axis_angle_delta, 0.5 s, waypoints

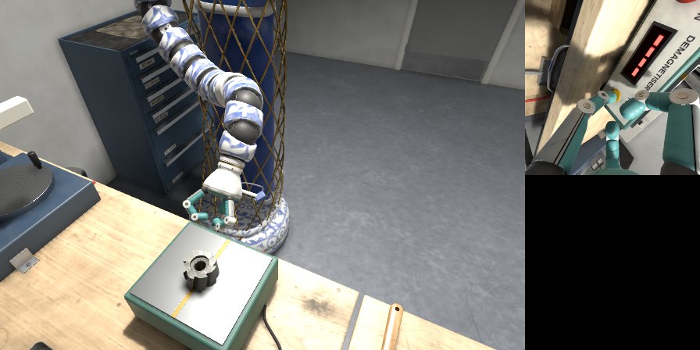R 687 394 945, 74 0 -67, 67 0 74, 11, tips 0 -2 147, 17 10 108, -17 9 108. Camera 1036 734 1528, -66 -36 -66, -46 89 -3

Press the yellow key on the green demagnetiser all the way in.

position: -3.6 0.0 1.5; rotation: -0.07 1.00 -0.01 1.6; gripper: 1.1; thumb: 0.0 0.4 -0.2; index: 0.0 0.0 0.0; middle: 0.0 0.0 0.0
